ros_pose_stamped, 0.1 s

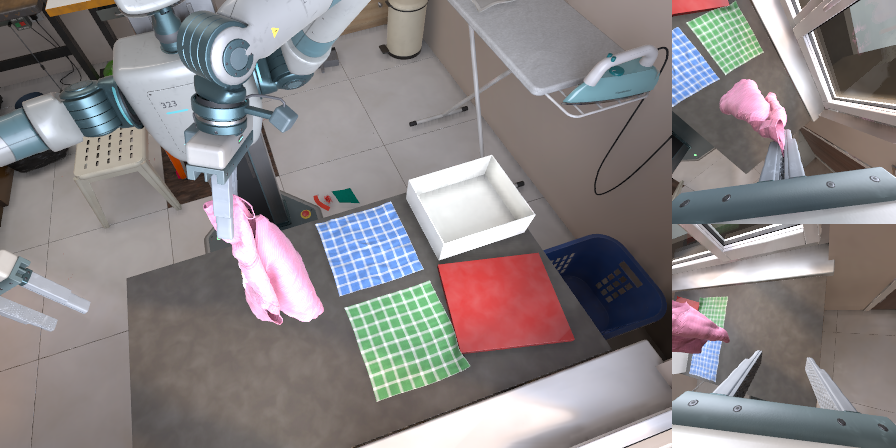R 541 -324 341, 21 36 -91, -1 -93 -37, 80. L 587 47 541, 30 -28 -91, 86 -33 39, 3. Base. Camera 948 153 1048, -53 9 -85, 28 96 -7
right_pose: {position: {x: 0.5410, y: -0.3240, z: 0.3409}, orientation: {x: -0.976, y: 0.026, z: -0.104, w: 0.189}}
right_gripper: {position: 0.0798}
left_pose: {position: {x: 0.5874, y: 0.0474, z: 0.5409}, orientation: {x: 0.814, y: 0.542, z: 0.051, w: 0.204}}
left_gripper: {position: 0.0027}
base: {forward: 0.0000, left: 0.0000, turn_left: 0.000}

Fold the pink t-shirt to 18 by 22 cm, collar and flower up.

right_pose: {position: {x: 0.5407, y: -0.3242, z: 0.3410}, orientation: {x: -0.976, y: 0.025, z: -0.104, w: 0.189}}
left_pose: {position: {x: 0.5842, y: 0.0446, z: 0.5591}, orientation: {x: 0.759, y: 0.616, z: 0.036, w: 0.208}}
left_gripper: {position: 0.0000}
